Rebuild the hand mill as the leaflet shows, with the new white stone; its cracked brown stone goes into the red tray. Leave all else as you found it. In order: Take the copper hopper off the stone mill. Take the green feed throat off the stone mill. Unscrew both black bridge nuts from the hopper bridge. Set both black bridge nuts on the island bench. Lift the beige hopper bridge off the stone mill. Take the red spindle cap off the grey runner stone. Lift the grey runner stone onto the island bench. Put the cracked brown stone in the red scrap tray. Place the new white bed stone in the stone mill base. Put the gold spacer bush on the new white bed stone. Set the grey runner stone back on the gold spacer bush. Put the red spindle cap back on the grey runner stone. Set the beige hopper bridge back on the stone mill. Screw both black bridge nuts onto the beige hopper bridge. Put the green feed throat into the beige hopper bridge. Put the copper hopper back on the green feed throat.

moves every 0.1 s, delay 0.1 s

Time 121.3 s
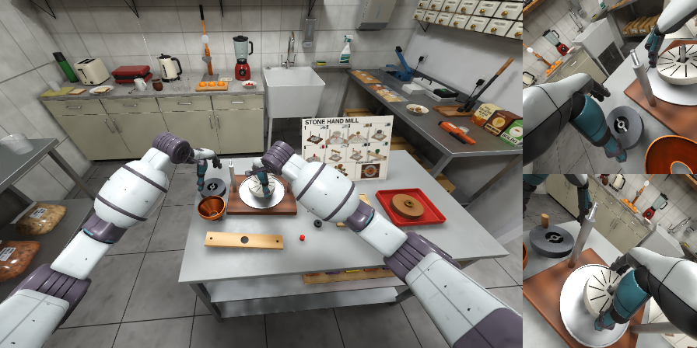C544 R498648392502600501471500596111t521493653i533625654m509624655e593620297 L441644397500600500469500405119t521514652i534370654m509370655e379622278 E501544

Rt500500501i500500501m500501501
Rt500500501i500501500m500504500
Rt500495499i500501500
R501499499m500503499
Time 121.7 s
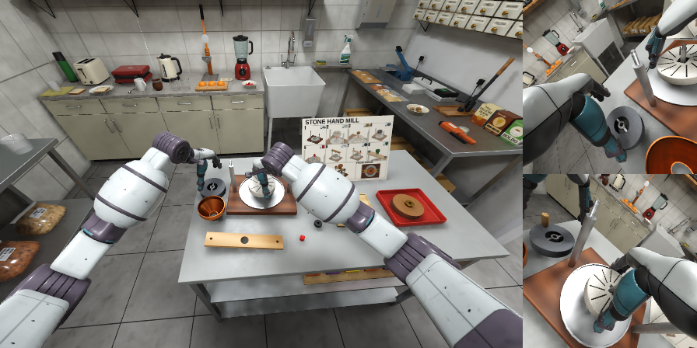C545 R498649391501600501471499596118t521490653i534629654m509627655e594621297 L441644397500600500469500405119t521514652i534370654m509370655e378622278 E501544

R501488499t500496498
R500473500t500499499e502489510
R500459501m500501500e501483515
R500451500t500500501e499481517
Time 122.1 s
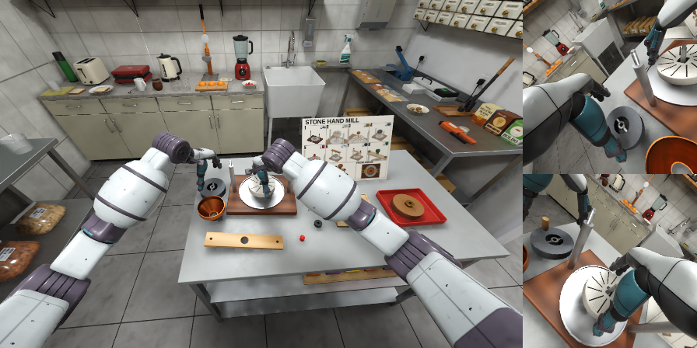C545 R498643391502600501471499596119t522486651i534630654m509629655e594618298 L441643397500600500469500405119t521514652i534370654m509370655e378622278 E501544

R499447500e497480519
R499447500e496479520
R500447501e495478521
R505449501
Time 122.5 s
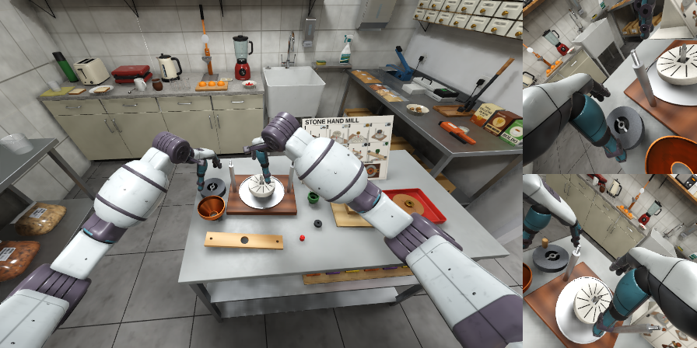C545 R498621391501600501471499596119t522486652i534630654m509630655e594610306 L441644397500600500469500405119t521514652i534370654m509370655e378622278 E501544

R518457498499499500500
R532469497499497500500t500507502i500495501m500498500
R544488496500496500500t500511502i500491501m500494500
R552504496500496500500t500513501i500490501m500491500
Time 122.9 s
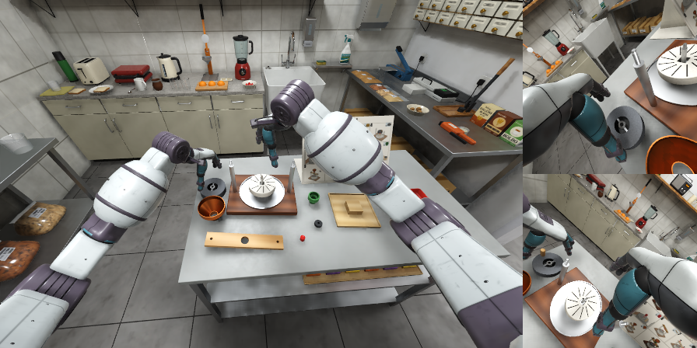C545 R505603390501600501469499595119t522487652i534628654m509630655e598602310 L441643397500600500469500405119t521514652i534370654m509370655e379622278 E501544

R554510496499496500500t499511500i500490500m500490500
R553509495499496500500t499509500i500490500m500490500
R552510495499496500500t500509500i500490500m500489500
R552511495499496500500t500510500i500490500m500489500e540493468
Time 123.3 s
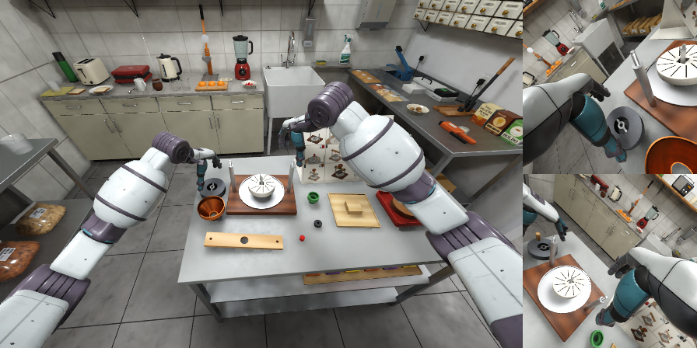C545 R527605388502600501463500593093t521503654i533614655m509618655e615602298 L441643397500600500469500405119t521514652i534370654m509370655e378622278 E501544

R553510495500496501500t500510500i500490500m500489500
R553509495500496501500t500509500i500489500m500489500
R553510495499496500500t500508500i500489500m500489500
R553510496499496500500t500508500i500495500m500489500
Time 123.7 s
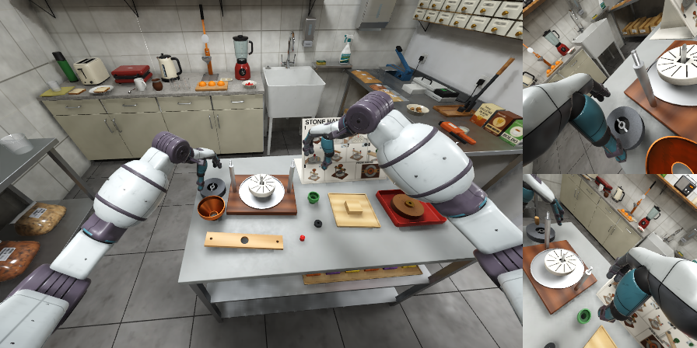C545 R550610386501600501457500590067t521515654i533601655m509603655e632599284 L441643397500600500469500405119t521514652i534370654m509370655e378622278 E501544

R552510496500496500500t500508500i500495500m500495500
R552511495500496501500t500502500i500496500m500495500
R552513494500496501500t500503500
R552515494500495500500t500504499i500497499m500496499
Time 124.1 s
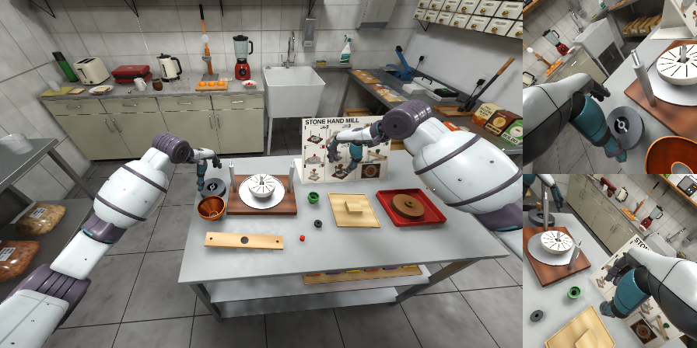C545 R573614384501600501451500587050t521523654i533593655m509594655e644595270 L441643397500600500469500405119t521514652i534370654m509370655e378622278 E501544

R551517494499495500500t500501500i500500499m500499500
R550517495499495500500
R549520494500495500500t500499500i500501500
R549521494500495500500i500500501
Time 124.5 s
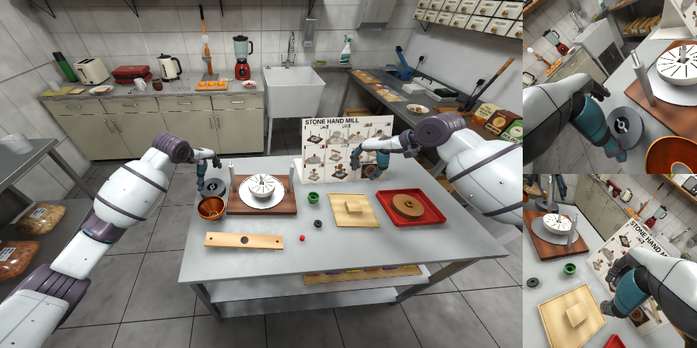C545 R595621382501600500444500583046t521525654i533591654m509591654e652590258 L441643397500600500469500405119t521514652i534370654m509370655e378622278 E501544

R548523493500494500500
R547524493500494500500
R546526493499494500500
R546527493499494500500
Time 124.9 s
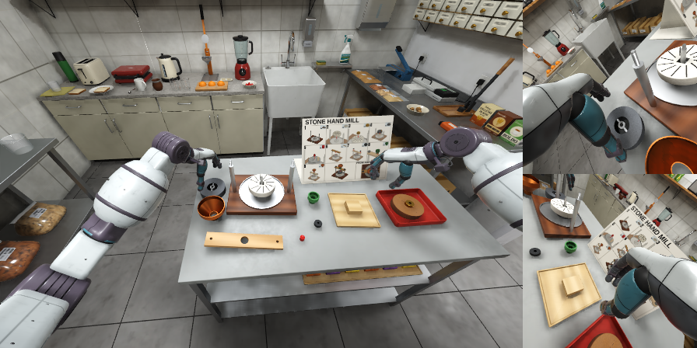C545 R616631379500600501437499578046t521525653i533591655m509591655e656587250 L441643397500600500469500405119t521514652i534370654m509370655e378622278 E501544

R546527493500494500500
R545526493500494500500
R543525493500494499500
R536521494500495499500
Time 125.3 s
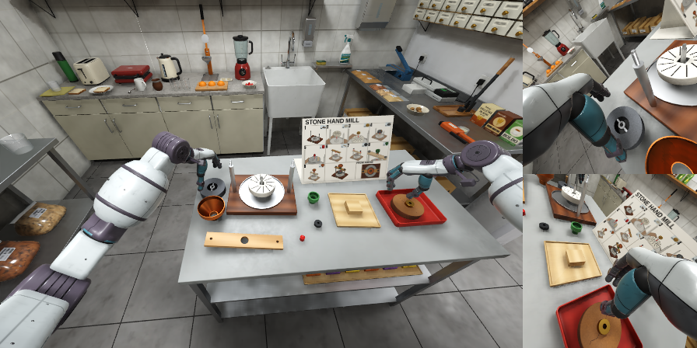C545 R637642375499600501430499572046t521525653i533591655m509591655e656588248 L441643397500600500469500405119t521514652i534370654m509370655e378622278 E501544

R519511497
R505503500
R499500500499500499500
hold
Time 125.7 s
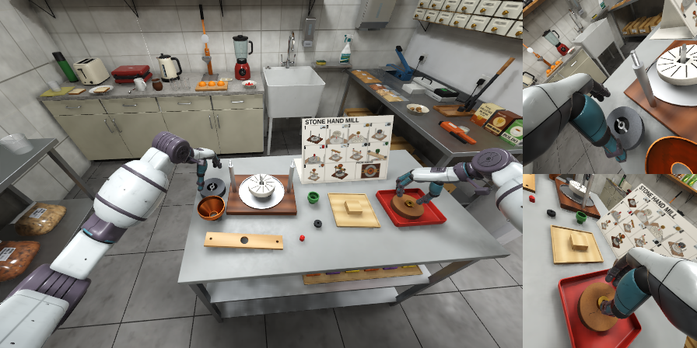C545 R646648374500600501427499568046t521525653i533591655m509591655e655590248 L440643397500600500469500405119t521514652i534370654m509370655e378622278 E501544

hold
hold
hold
hold
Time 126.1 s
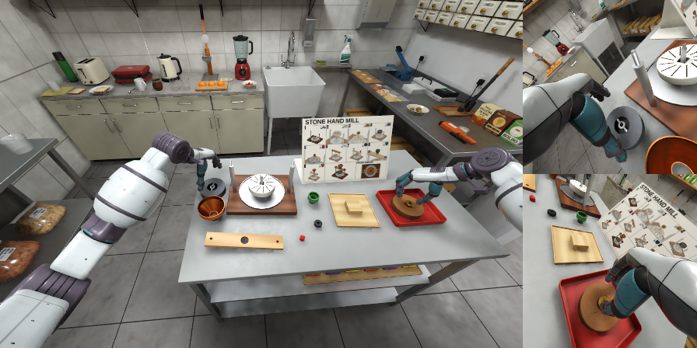C545 R646648374500600500427500568046t521525653i533591655m509591655e655590248 L441643397500600500469500405119t521514652i534370654m509370655e378622278 E501544

R507503499500499500500
R512507498500498500500
R509506499
hold
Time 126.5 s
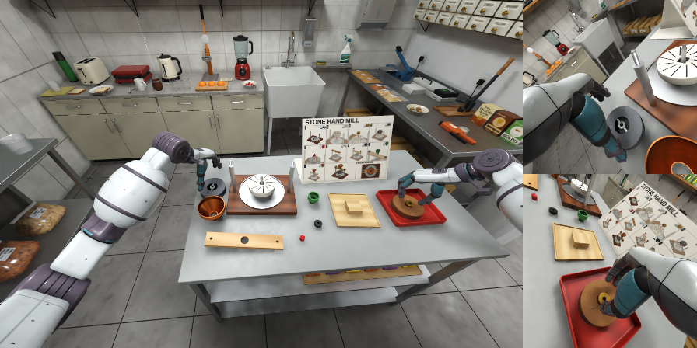C545 R649650373500600500426500567046t521525653i533591655m509591655e655590249 L441643397500600500469500405119t521514652i534370654m509370655e379622278 E501544

hold
hold
hold
hold
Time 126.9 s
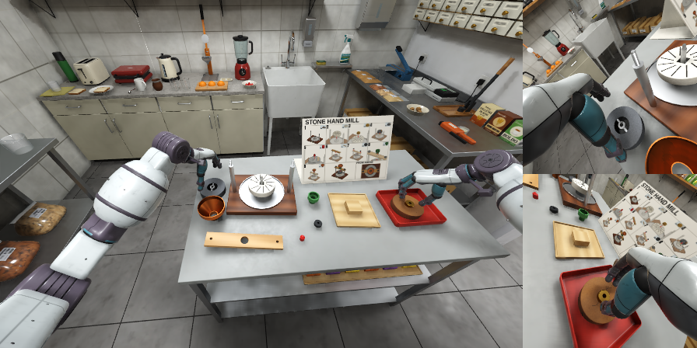C545 R650650373500600500426500567046t521525653i533591655m509591655e655590249 L441643397500600500469500405119t521514652i534370654m509370655e378622278 E501544

hold
hold
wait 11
R502507498t500504500i500495500m500496500
R503513497t500502500i500498500m500499500
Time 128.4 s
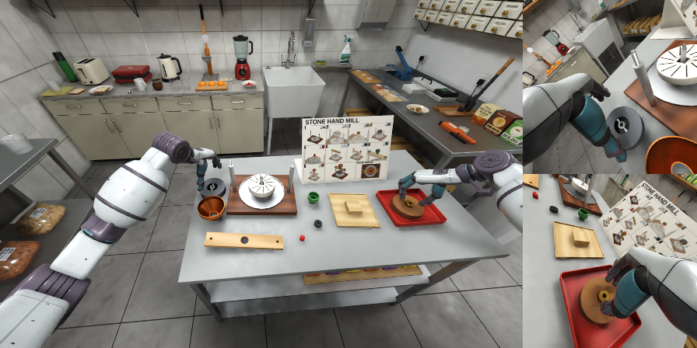C545 R650650373500600500426500567046t521525653i533591655m509591655e655590249 L441643397500600500469500405119t521514652i534370654m509370655e378622278 E501544

R502515498t500507499i500496499m500497499
R501512499t500502500i500498500m500497500
R500507500t500502500i500498500m500498500
R499502500t500506499i500495499m500496499
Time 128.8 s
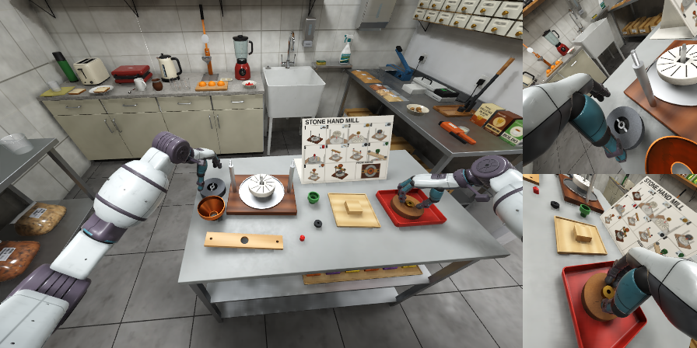C545 R650656372500600500426500567037t521530653i533587654m509587654e654592249 L441643397500600500469500405119t521514652i534370654m509370655e378622278 E501544

Rt501513497i499493498m500494498
Rt501511498
Rt500494501i500504501m500503501
Rt499490502i501506502
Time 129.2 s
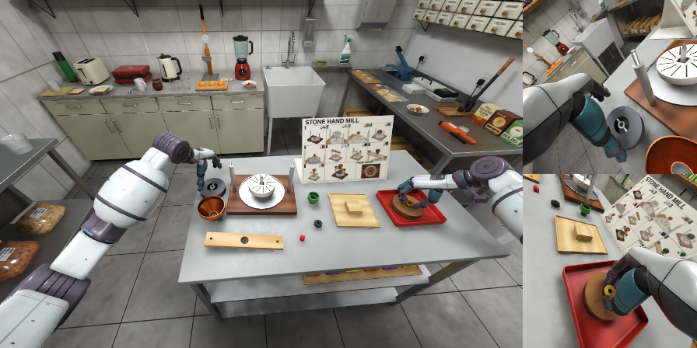C545 R650656372500600500426500567024t522537652i533581653m509582653e654592249 L441643397500600500469500405119t521514652i534370654m509370655e378622278 E501544

Rt499490502m500505502
Rt499493502i501504501m500501501
R500500500t500496501i501504500
hold
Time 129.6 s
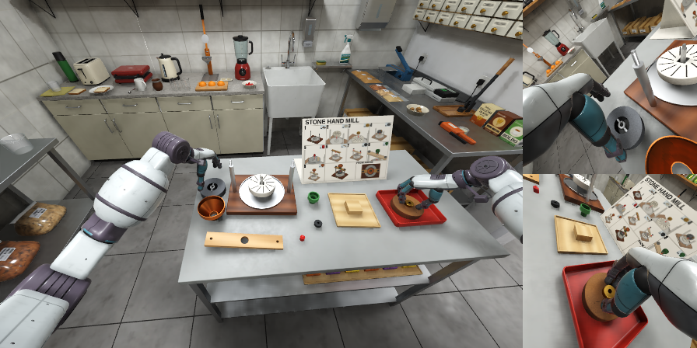C544 R650656373500600500426500567038t521528654i534586655m509587655e654592249 L441643397500600500469500405119t521514652i534370654m509370655e379622278 E501544

Rt500499500i500499500
hold
Rt500500499i499498500
Rt500501500
Rt501501500
Rt500502500
hold
Rt500503500
Rt500503500
Rt501503499
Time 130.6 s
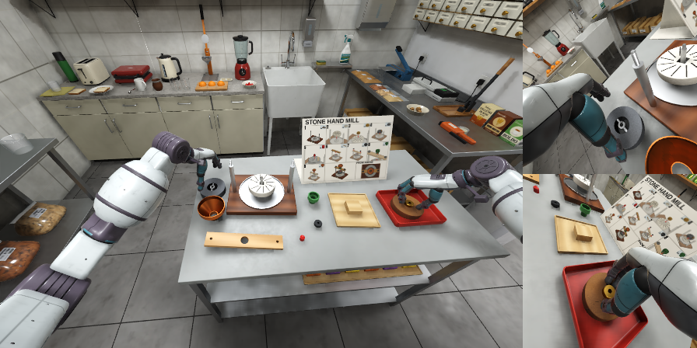C545 R650656372500600500426500567037t521529654i533587655m509586655e654592249 L441643397500600500469500405119t521514652i534370654m509370655e378622278 E501544

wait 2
Rt500499500
Rt500498501
R500502500m500501500
R500503500t499500500i500498499m500498499
R500504500t500504500i500495500m500495500
Rt500508500i500492500m500491500
Rt500511500i500490500m500490500
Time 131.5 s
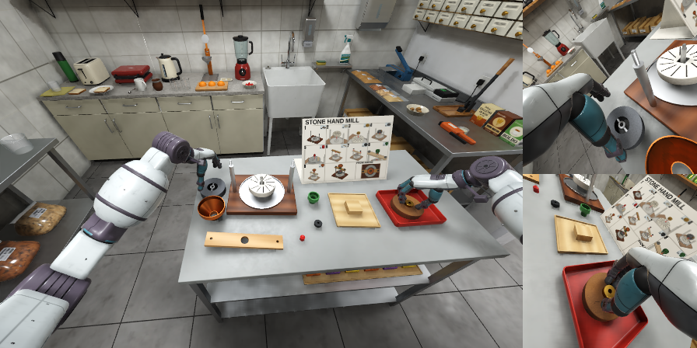C544 R650656373500600500426500567034t522530653i533584654m509584654e654592249 L441643397500600500469500405119t521514652i534370654m509370655e379622278 E501544

Rt500506500i500494500m500494500
Rt500503499i500499500m500499500
Rt500509498i500498499m500498499
Rt501515496i499495498m500495497
Rt501520495i499493498m499493497
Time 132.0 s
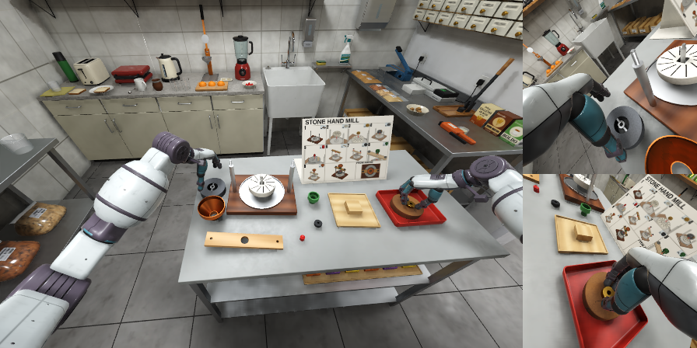C544 R651656373501600499426501567024t521533654i534578655m509577655e654592249 L441644397500600500469500405119t521514652i534370654m509370655e379622278 E501544

Rt501519495
Ri499493498
hold
Rm500493497
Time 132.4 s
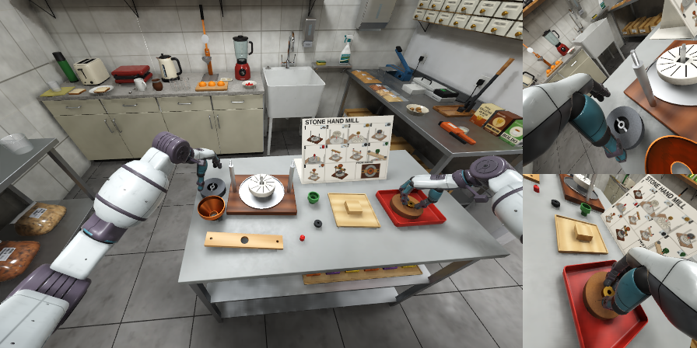C544 R651656373501600499426501567021t521535653i534577654m508577654e654592249 L441643397500600500469500405119t521514652i534370654m509370655e379622278 E501544

hold
hold
hold
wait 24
R499490500
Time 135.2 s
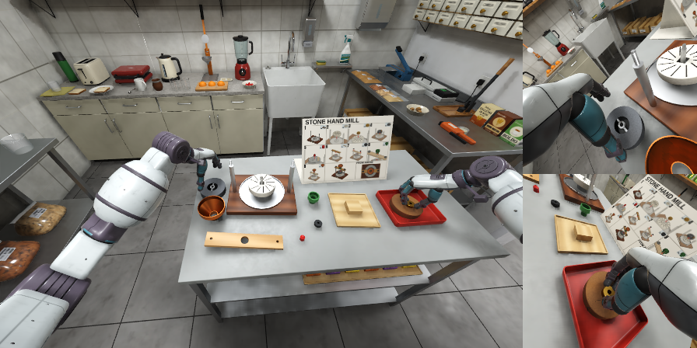C544 R650656373500600500426501567021t521535653i534577654m508577654e654592249 L441643397500600500469500405119t521514652i534370654m509370655e379622278 E501544

R494479499
R482470497501502500500
R468471492500503500500
R457476489500504501500
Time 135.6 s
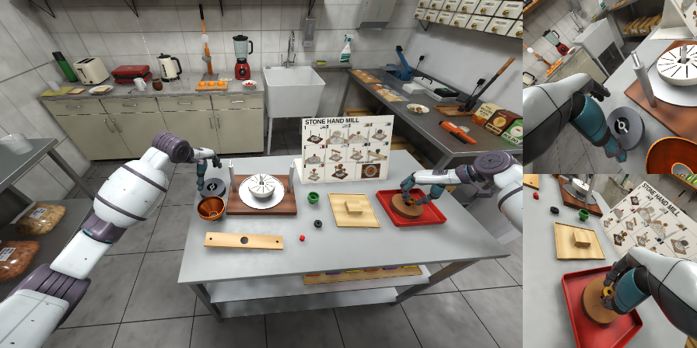C545 R647648372501600500427500568021t521535653i534577654m508577654e656589246 L440643397500600500469500405119t521514652i534370654m509370655e378622278 E501544

R451483489500504501500
R449488489500504501500
R449488490500504501500
R449487489500504501500
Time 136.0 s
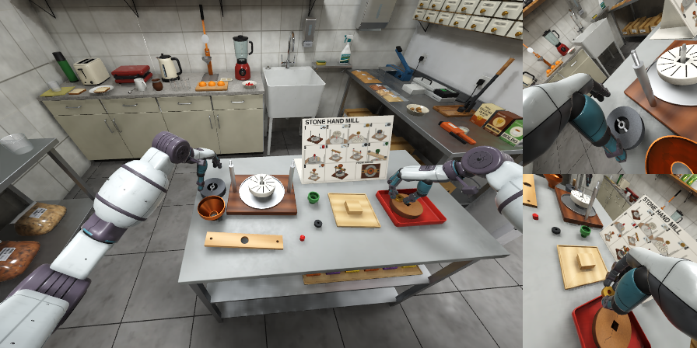C544 R626640367501600500431500572021t521535653i534577654m508577654e659584240 L441643397500600500469500405119t521514652i534370654m509370655e378622278 E501544

R449486488500504501500t502516496i498492498
R448487488500504501500
R448488489500504500500
R449488489500504500500
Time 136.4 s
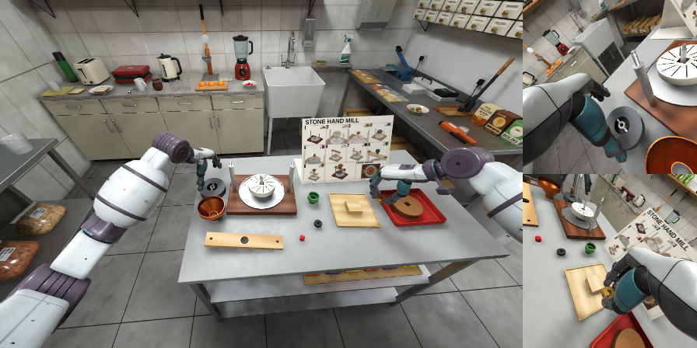C545 R604634362500600500436500577021t522535653i533577655m508577654e660583238 L441643397500600500469500405119t521514652i534370654m509370655e378622278 E501544

R449487489500504501500
R449487491500504501500
R448487492500504501500
R447488496500505501500
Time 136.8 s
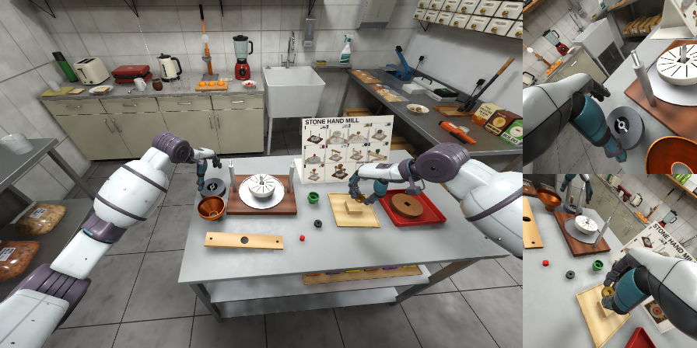C545 R582629358500600500441500581021t522535653i533577655m508577654e657588242 L441643397499600500469500405119t521514652i534370654m509370655e378622278 E501544

R447488501500505500500
R448489506499505500500
R448489510500505500500
R449490515500505500500
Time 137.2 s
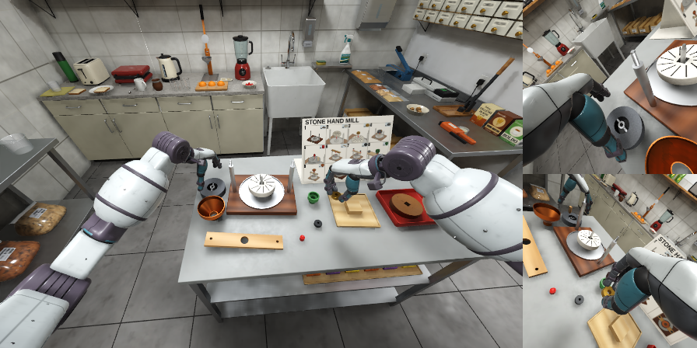C545 R559623358500600500447500585021t522535653i533577655m508577654e648599255 L441643397499600500469500405119t521514652i534370654m509370655e378622278 E501544

R450491518500506500500
R451492523500506500500
R453492526500506500500
R454492528501506500500
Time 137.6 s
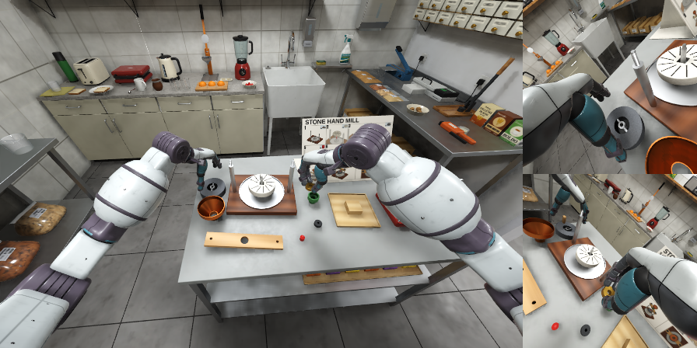C545 R537619366499600499455500589021t522535653i533577655m508577654e630609275 L441643397499600500469500405119t521514652i534370654m509370655e378622278 E501544

R455493529501506500500
R456494530501506500500
R456494530501506499500
R455496529501506499500
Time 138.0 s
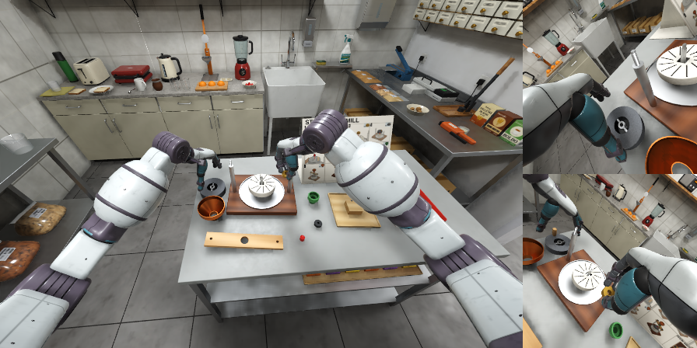C545 R517616378499600499464500593021t522535653i533577655m508577654e610613293 L441643397499600500469500405119t521514652i534370654m509370655e378622278 E501544

R457501528501505500500
R468518521501504500500
R481533513501503500500
R493533506e496511493
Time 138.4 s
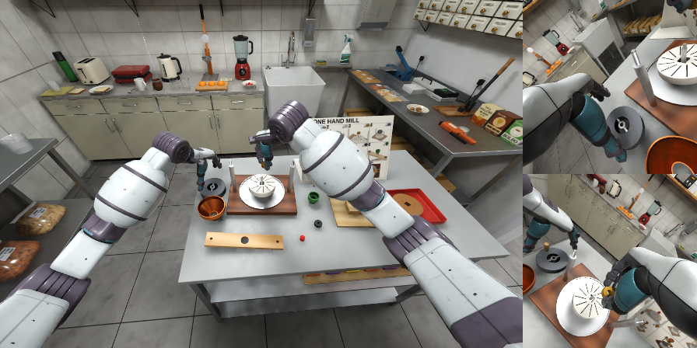C545 R500618390500600499471501596021t522535653i533577655m508577654e592613304 L441644397500600500469500405119t521514652i534370654m509370655e379622278 E501544

R500523501
R503512500t500516496i499491497m500493498
R501505499
hold
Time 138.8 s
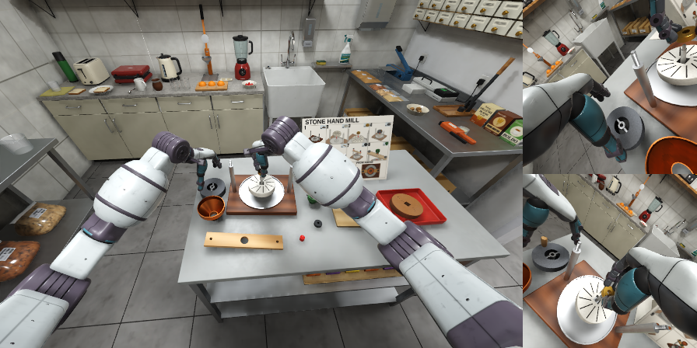C545 R497628391500600500472500596021t522535653i533577655m508577654e590617302 L440643397500600500469500405119t521514652i534370654m509370655e378622278 E501544

hold
hold
hold
hold
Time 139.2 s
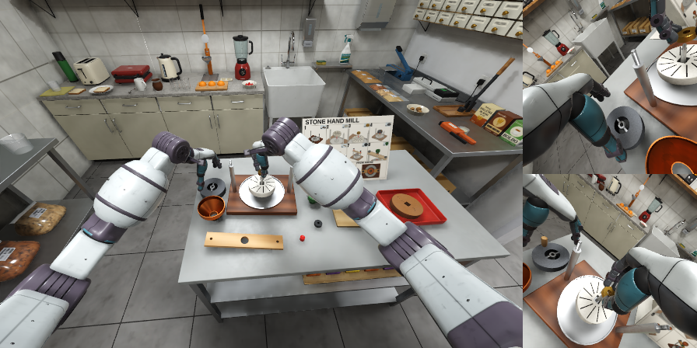C545 R497628391500600500472500596021t521535653i534576654m509577655e591617302 L441643397500600500469500405119t521514652i534370654m509370655e378622278 E501544

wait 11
Rt502516496m500492497
hold
hold
hold
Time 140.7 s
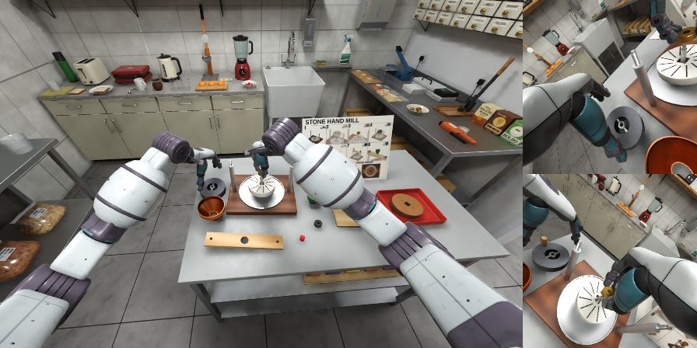C545 R498628391500600500472500596021t521535653i534576654m509577655e591617302 L441643397500600500469500405119t521514652i534370654m509370655e378622278 E501544

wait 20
Rt503516496i498491497
hold
hold
hold
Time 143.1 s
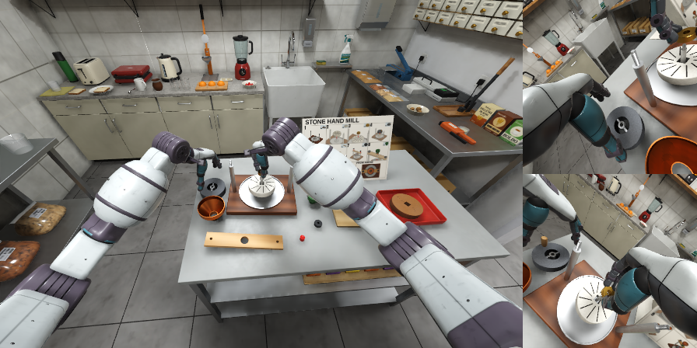C545 R498628391500600500472500596021t522535653i534576654m509576655e591617302 L441643397500600500469500405119t521514652i534370654m509370655e378622278 E501544

hold
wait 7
Rt500516496
hold
hold
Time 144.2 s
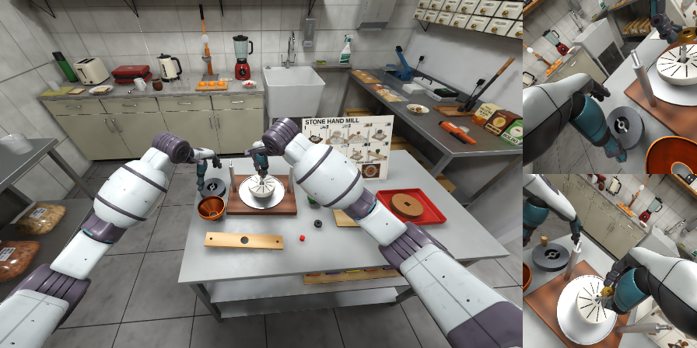C545 R498628391500600500472500596021t522535653i534576654m509576655e591617302 L441643397500600500469500405119t521514652i534370654m509370655e378622278 E501544

hold
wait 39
R500500500
R500506501
R500513502
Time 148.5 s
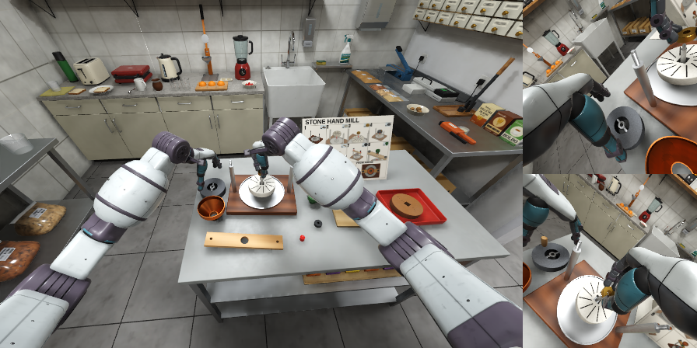C545 R498629391500600500472500596021t522535653i534576654m509576655e591617302 L441643397500600500469500405119t521514652i534370654m509370655e378622278 E501544

R499516501
R499514500
R499510501
R499505503
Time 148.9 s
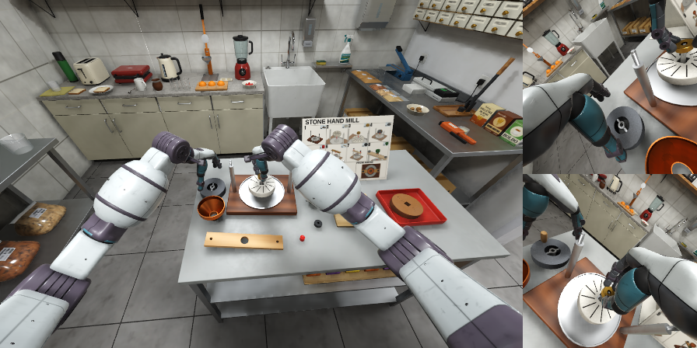C545 R497635392500600500472500596021t522535653i534576654m509576654e590619300 L441643397500600500469500405119t521514652i534370654m509370655e378622278 E501544

R500503500
R501502496
R502502499
R503502503
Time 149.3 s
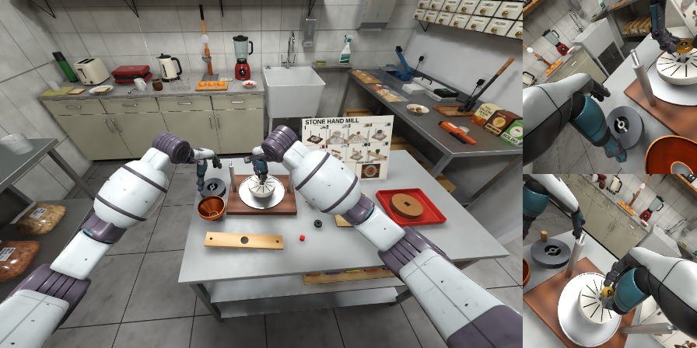C545 R497635391500600500472499596021t521535653i534576654m509577654e591619299 L441644397500600500469500405119t521514652i534370654m509370655e378622278 E501544

R500499502
R496497499
R499499498
R504502498
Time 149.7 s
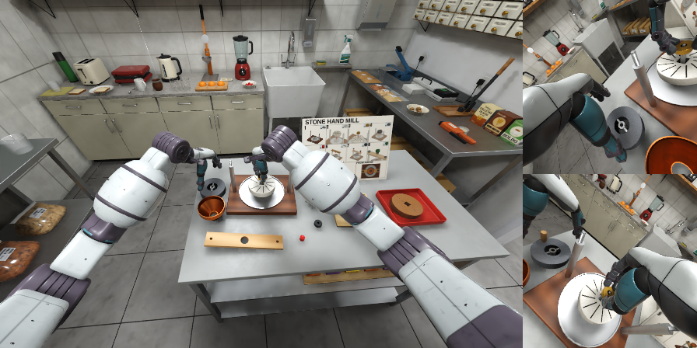C544 R497635392500600500472500596021t521535654i533576654m509576655e590619300 L441643397500600500469500405119t521514652i534370654m509370655e378622278 E501544

R503503499
R500504500
R499504501
hold
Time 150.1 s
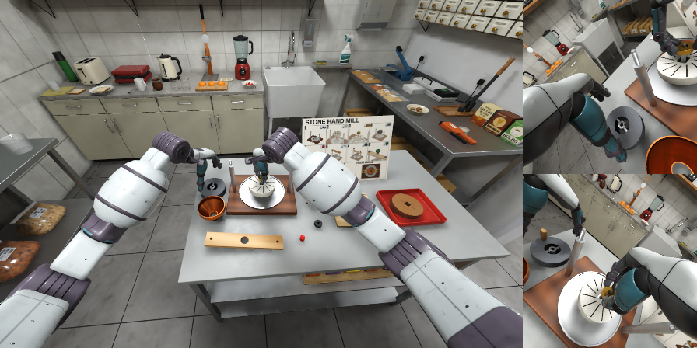C545 R498636392500600500472500596021t522535654i534576654m509576655e591620299 L441643397500600500469500405119t521514652i534370654m509370655e378622278 E501544

hold
hold
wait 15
Rt500515496m500492496
R500502500
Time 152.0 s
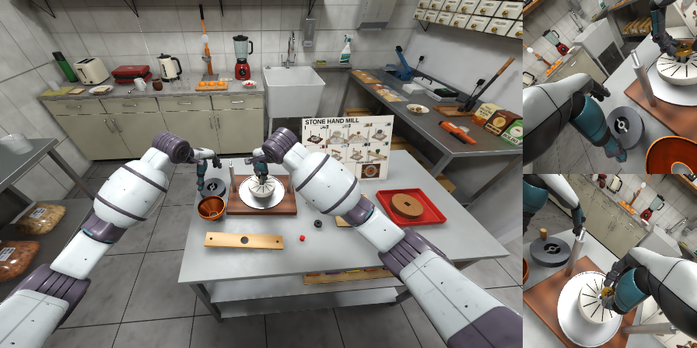C545 R497637392500600500472500596021t521535654i534576654m509576655e591620299 L441643397500600500469500405119t521514652i534370654m509370655e378622278 E501544

R500505499
R500506499
R500505500
R500505500
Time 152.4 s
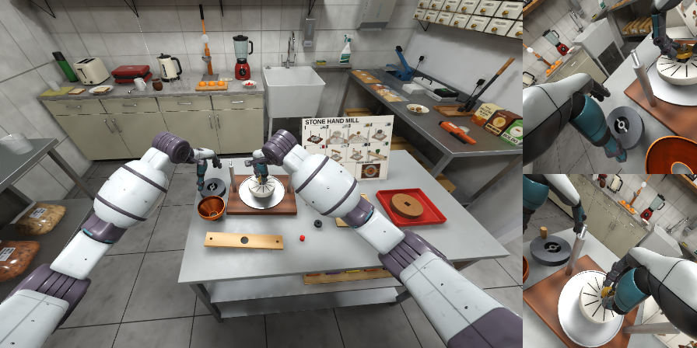C545 R497639392500600500472500596021t521535654i534576654m509576654e591621298 L441643397500600500469500405119t521514652i534370654m509370655e378622278 E501544

R500505500
R500505500
R500505500
R500505500
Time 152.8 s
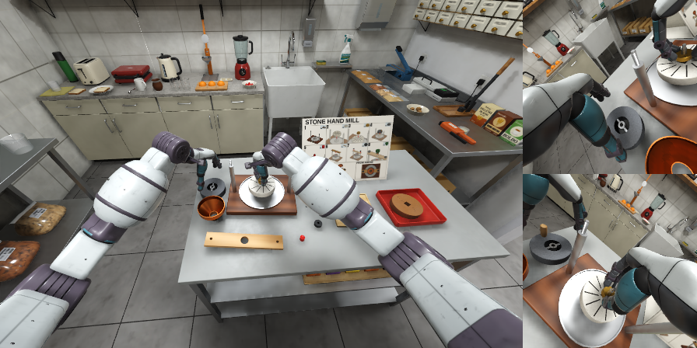C545 R497641392500600500472500596021t521535654i534576654m509576654e591621297 L441643397500600500469500405119t521514652i534370654m509370655e378622278 E501544

R500505500
R500505500
R500505500
R500506499
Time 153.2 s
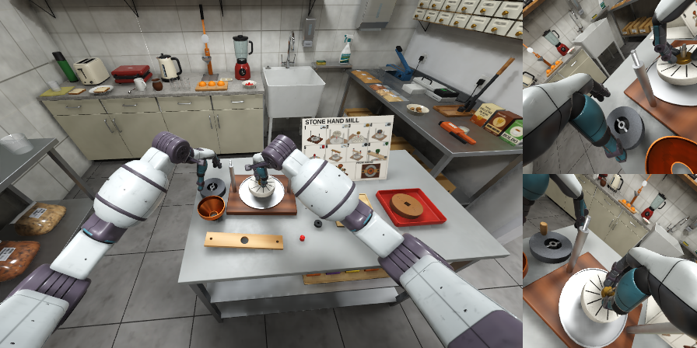C545 R497643392500600500472500596021t521535654i534576654m509576654e590622297 L441643397500600500469500405119t521514652i534370654m509370655e378622278 E501544

R500500500
L500500501
Rt502515496
hold
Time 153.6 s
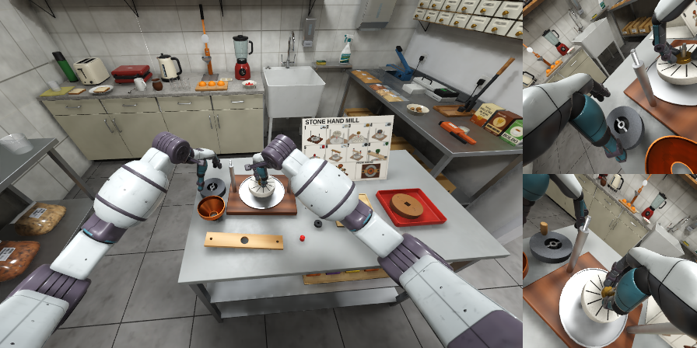C545 R497643391500600500472500596021t521535653i534576654m509577654e590622297 L441643397500600500469500405119t521514652i534370654m509370655e378622278 E501544

hold
hold
hold
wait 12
Rt503516497
